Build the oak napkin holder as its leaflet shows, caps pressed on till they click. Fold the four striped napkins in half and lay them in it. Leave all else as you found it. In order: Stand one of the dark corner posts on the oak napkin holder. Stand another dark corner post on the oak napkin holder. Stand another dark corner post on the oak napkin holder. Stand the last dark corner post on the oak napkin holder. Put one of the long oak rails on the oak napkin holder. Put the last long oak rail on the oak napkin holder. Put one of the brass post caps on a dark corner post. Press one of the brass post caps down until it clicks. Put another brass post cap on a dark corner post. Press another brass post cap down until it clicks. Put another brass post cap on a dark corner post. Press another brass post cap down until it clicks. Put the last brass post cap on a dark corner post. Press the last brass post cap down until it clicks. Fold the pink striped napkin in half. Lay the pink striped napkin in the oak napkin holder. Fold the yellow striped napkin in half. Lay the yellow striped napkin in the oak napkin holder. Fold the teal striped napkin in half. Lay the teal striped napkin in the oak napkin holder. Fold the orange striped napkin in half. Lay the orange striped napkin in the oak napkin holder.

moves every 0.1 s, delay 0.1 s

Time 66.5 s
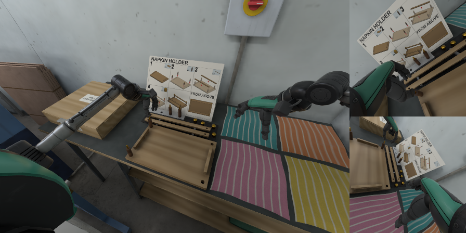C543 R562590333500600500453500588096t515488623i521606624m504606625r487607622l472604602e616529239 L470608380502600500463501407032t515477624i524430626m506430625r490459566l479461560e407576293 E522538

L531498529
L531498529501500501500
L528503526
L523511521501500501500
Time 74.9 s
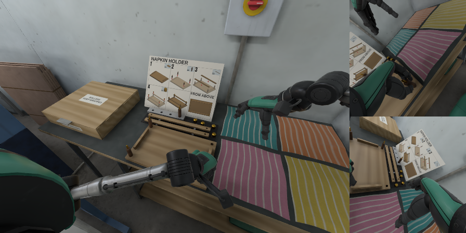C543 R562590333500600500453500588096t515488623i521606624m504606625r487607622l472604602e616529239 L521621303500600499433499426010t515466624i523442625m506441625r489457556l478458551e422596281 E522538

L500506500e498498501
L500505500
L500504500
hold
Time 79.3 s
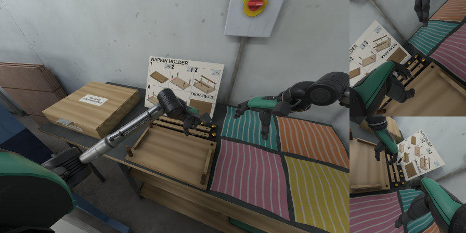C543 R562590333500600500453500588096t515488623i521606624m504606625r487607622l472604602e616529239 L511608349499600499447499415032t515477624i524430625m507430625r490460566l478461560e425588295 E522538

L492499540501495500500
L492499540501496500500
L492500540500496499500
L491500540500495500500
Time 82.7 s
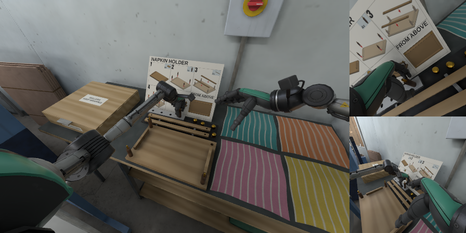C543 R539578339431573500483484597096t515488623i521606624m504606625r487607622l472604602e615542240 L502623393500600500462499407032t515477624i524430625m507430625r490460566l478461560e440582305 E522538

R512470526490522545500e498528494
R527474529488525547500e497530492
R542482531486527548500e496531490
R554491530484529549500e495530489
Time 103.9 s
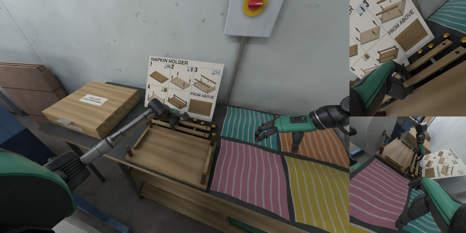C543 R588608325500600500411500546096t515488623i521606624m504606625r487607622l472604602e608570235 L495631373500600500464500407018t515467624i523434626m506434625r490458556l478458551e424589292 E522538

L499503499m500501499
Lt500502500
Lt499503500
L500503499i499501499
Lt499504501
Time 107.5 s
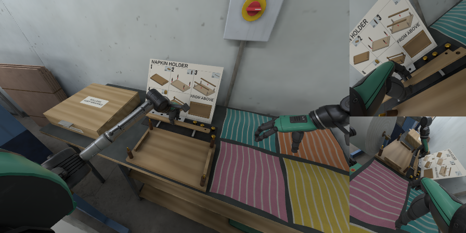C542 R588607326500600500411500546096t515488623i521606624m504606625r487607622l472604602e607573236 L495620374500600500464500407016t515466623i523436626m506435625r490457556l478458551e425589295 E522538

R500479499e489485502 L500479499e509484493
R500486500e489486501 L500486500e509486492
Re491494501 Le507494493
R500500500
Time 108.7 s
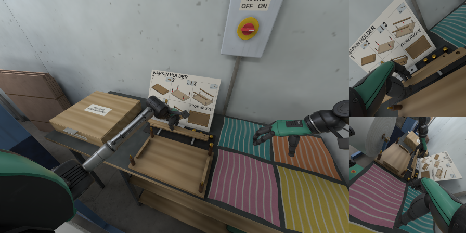C541 R589609329500600500411500546096t515488623i521606624m504606625r487607622l472604602e603577240 L496622372500600500464500407016t515466623i523436626m506435625r490457556l478458551e428593292 E522538

L494500467
L493500464499500500500
L493499464
L494499465
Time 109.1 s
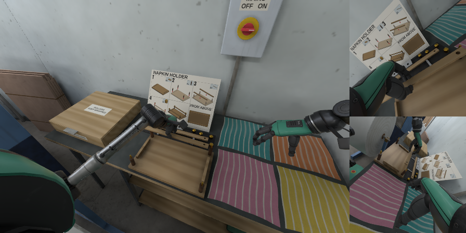C541 R589609329500600500411500546096t515488623i521606624m504606625r487607622l472604602e603577241 L493622359500600500464500407016t515466623i523436626m506435625r490457556l478458551e421595284 E522538

L494500465
L493500465498500501500
L493499465
L493499464
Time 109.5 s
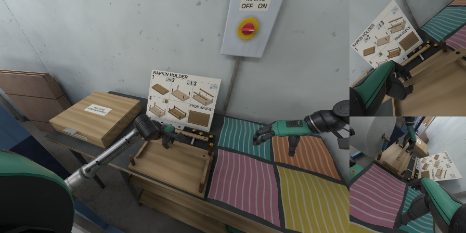C541 R589609329500600500411500546096t515488623i521606624m504606625r487607622l472604602e603577241 L490622344500600499464499407016t515466623i523436626m506435625r490457556l478458551e414595276 E522538

L494500465499499500500
L494501467
L494501470
L496502477
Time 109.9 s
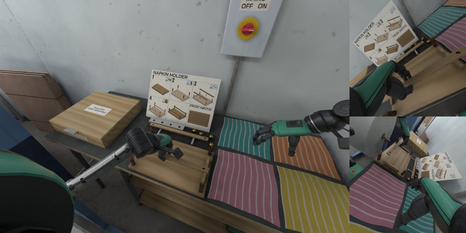C541 R589609329500600500411500546096t515488623i521606624m504606625r487607622l472604602e603577241 L488622330500600499465499406016t515466623i523436626m506435625r490457556l478458551e408595268 E522538

L497503483
L498504488
L498503490
L499502493
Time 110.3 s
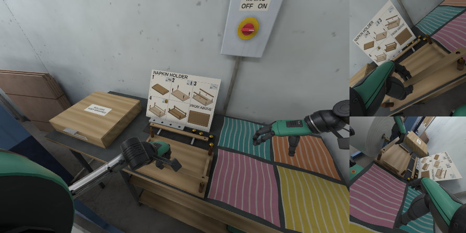C541 R589609329500600500411500546096t515488623i521606624m504606625r487607622l472604602e603577241 L486624324500600498465498406016t515466623i523436626m506435625r490457556l478458551e404593262 E522538

L499502495
hold
L500500499
hold
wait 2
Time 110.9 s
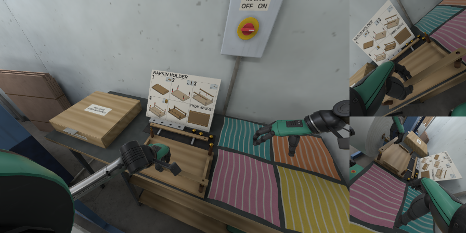C541 R589609329500600500411500546096t515488623i521606624m504606625r487607622l472604602e603577241 L486624322499600498465498407016t515466623i523436626m506435625r490457556l478458551e403593261 E522538

L500500499501500499500
L500501499502501498500
L499501499503501498500
L499501499504500498500
L500502499
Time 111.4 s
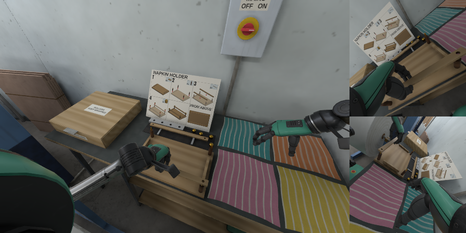C541 R589609329500600500411500546096t515488623i521606624m504606625r487607622l472604602e603577241 L486625322501600501464501407016t515466623i523436626m506435625r490457556l478458551e402592259 E522538

L500503500
R500500500 L500503500
L500503500
L500503500
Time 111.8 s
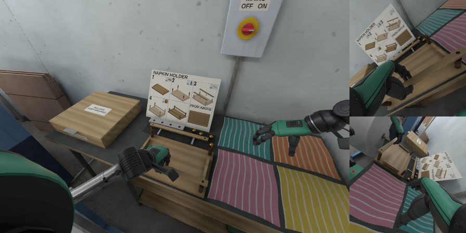C541 R589609329500600500411500546096t515488623i521606624m504606625r487607622l472604602e603577241 L486626322502600503464504407016t515466623i523436626m506435625r490457556l478458551e401592257 E522538

L500504500
L500505500t503481493i499511497m500509496
L500505500
L500505500
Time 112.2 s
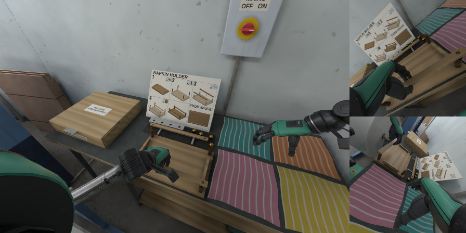C541 R589609329500600500411500546096t515488623i521606624m504606625r487607622l472604602e603577241 L486628322502600503464504407016t515466623i523436626m506435625r490457556l478458551e401592257 E522538

L500505499
L500505499
L500504500
hold
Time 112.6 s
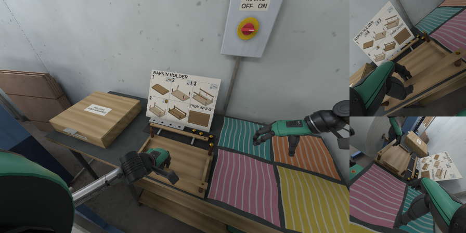C541 R589609329500600500411500546096t515488623i521606624m504606625r487607622l472604602e603577241 L486630321502600503464504407016t515466623i524436626m506435624r490457556l478458551e401592256 E522538

L500501500
hold
hold
hold
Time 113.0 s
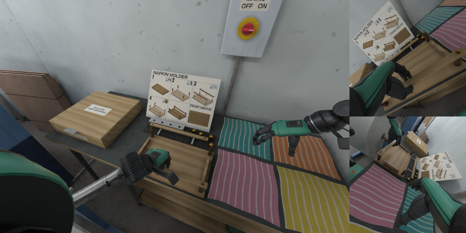C541 R589609329500600500411500546096t515488623i521606624m504606625r487607622l472604602e603577241 L486631321502600503464504407016t515466623i524436626m506435624r490457556l478458551e401592256 E522538

Lt501490497i499506498m500505498
Lt500501500i500501500m500501500
Li500499500m500499500
Lt500501500i500498500m500498500
Lt500501500i500497500m500497500
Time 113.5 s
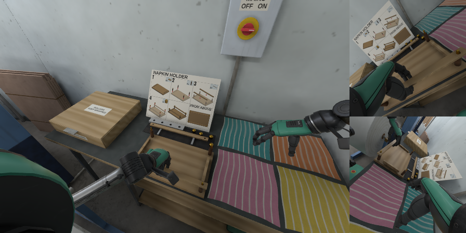C541 R589609329500600500411500546096t515488623i521606624m504606625r487607622l472604602e603577241 L486631321502600503464504407019t515469624i524435626m506434625r490457556l478458551e401592256 E522538

Lt500502500i500497500m500497500
Lt500504500i500497500m500497500
Li500497500m500499500r500500501l500500501
Lt500504500r500500503l500501504
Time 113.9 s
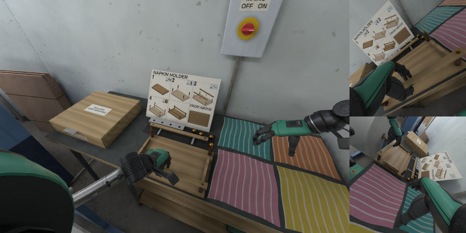C541 R589609329500600500411500546096t515488623i521606624m504606625r487607622l472604602e603577241 L486631321502600503464504407025t515471624i524431626m506431625r490457556l478458551e401592256 E522538

Lt500503501i500499500r500501504l500501503
Lr500502507l501502505
Lt500502501m500500501l501500503
Li500501499r500500503l500500503
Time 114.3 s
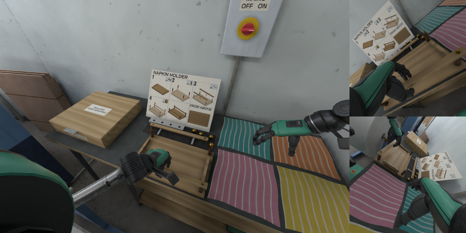C541 R589609329500600500411500546096t515488623i521606624m504606625r487607622l472604602e603577241 L486631321502600503464504407029t515475624i524430626m506431625r490459562l478460555e401592256 E522538

Lr500500502l500500502
Lr500500502
L500498500
L500496500l501500501
L500493500r500501501
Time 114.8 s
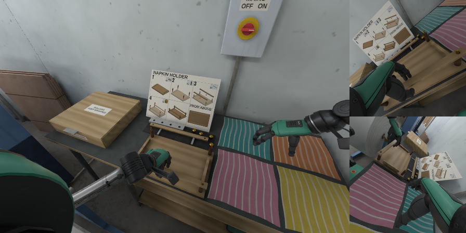C541 R589609329500600500411500546096t515488623i521606624m504606625r487607622l472604602e603577241 L486630321502600503464504407030t515476625i524431625m506431626r490459565l478460558e401592256 E522538

L500490500
L500487502l500501501
L501484505
L503485514
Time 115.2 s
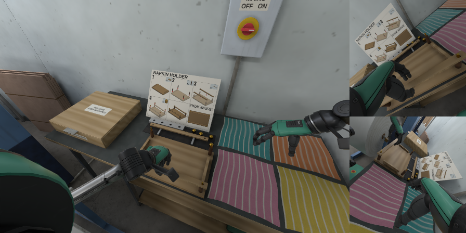C541 R589609329500600500411500546096t515488623i521606624m504606625r487607622l472604602e603577241 L486626322502600503464504407030t515476625i524431625m506431626r490460566l479461559e402592257 E522538

L506490527
L508496537
L509499541499500501500
L509499541
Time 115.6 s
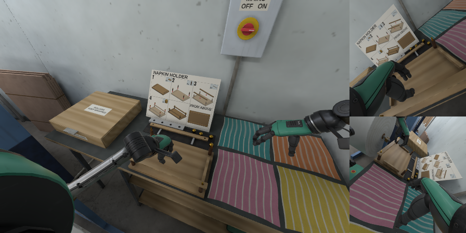C541 R589609329500600500411500546096t515488623i521606624m504606625r487607622l472604602e603577241 L489623334502600503464503407030t515476625i524431625m506431626r490460566l478461560e406594265 E522538

L509498540
L509498540500501500500
L509499540
L509499541500500501500
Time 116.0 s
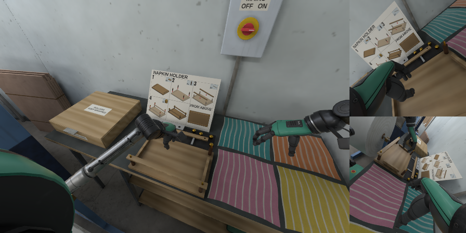C541 R589609329500600500411500546096t515488623i521606624m504606625r487607622l472604602e603577241 L493622350501600501463501407030t515476625i524431625m506431626r490460566l478461560e416596277 E522538

L508499541
L509499540
L509500540500500500500
L508503538
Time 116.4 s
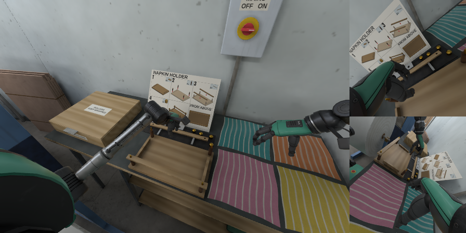C541 R589609329500600500411500546096t515488623i521606624m504606625r487607622l472604602e603577240 L496622367500600500463500407030t515476625i524431625m506431626r490460566l478461560e425595287 E522538

L507508532
L506514526
L505517522
L504519520
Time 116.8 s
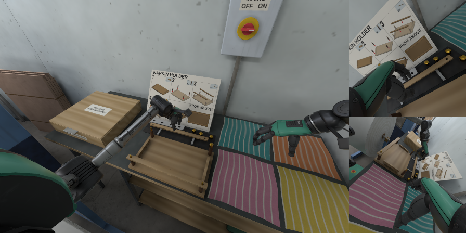C541 R589609329500600500411500546096t515488623i521606624m504606625r487607622l472604602e603577240 L499626380500600499463499407030t515476625i524431625m506431626r490460566l478461560e434592295 E522538

L504520518
L503519515
L502517509
L500515504
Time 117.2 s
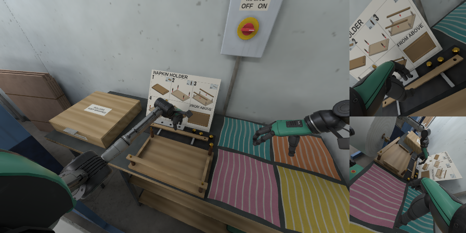C541 R589609329500600500411500546096t515488623i521606624m504606625r487607622l472604602e603577240 L501634387500600499463500407030t515476625i524431625m506431626r490460566l478461560e439591298 E522538

L500512501
L500509500
L500506499
L499504499
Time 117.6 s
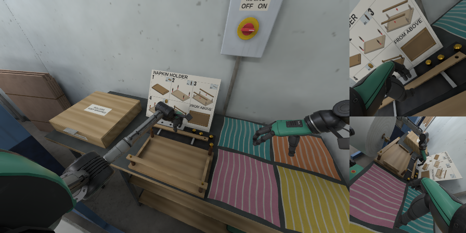C541 R589609329500600500411500546096t515488623i521606624m504606625r487607622l472604602e603577241 L501639388500600500464500407030t515476625i524431625m506431626r490460566l478461560e441592297 E522538

hold
hold
hold
L500501500
L500503500
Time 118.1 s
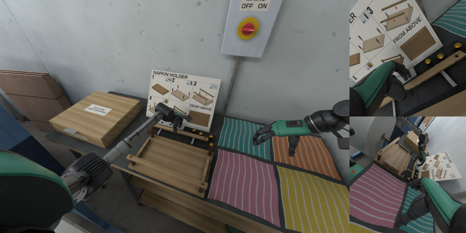C541 R589609329500600500411500546096t515488623i521606624m504606625r487607622l472604602e603577241 L501639387500600500464500407030t515476625i524431625m506431626r490460566l478461560e441592297 E522538

L500506500
L500507499
L499508498
L499507498
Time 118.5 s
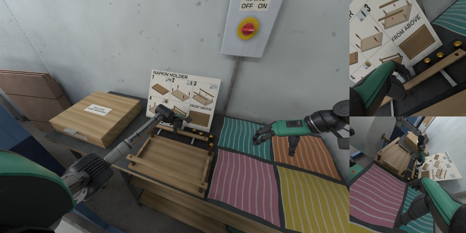C541 R589609329500600500411500546096t515488623i521606624m504606625r487607622l472604602e603577240 L501642387500600500463500407030t515476625i524431625m506431626r490460566l478461560e441592297 E522538

L499505497
L498501495
L497500493
L497500493
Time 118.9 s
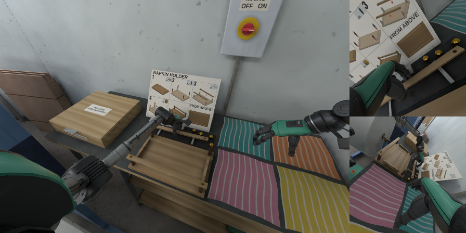C541 R589609329500600500411500546096t515488623i521606624m504606625r487607622l472604602e603577240 L500643386500600500463500407030t515476625i524431625m506431626r490460566l478461560e440593296 E522538

L497500493
L497500494
L498500495
L498501496
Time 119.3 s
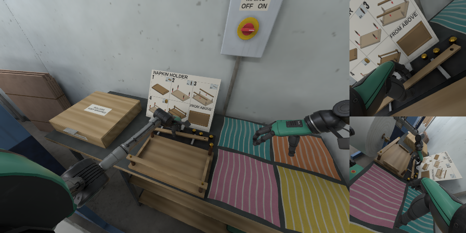C541 R589609329500600500411500546096t515488623i521606624m504606625r487607622l472604602e603577241 L499644383500600500464500407030t515476625i524431625m506431626r490460566l478461560e438594294 E522538

L499501499
L500502502
L501503502
L501503501
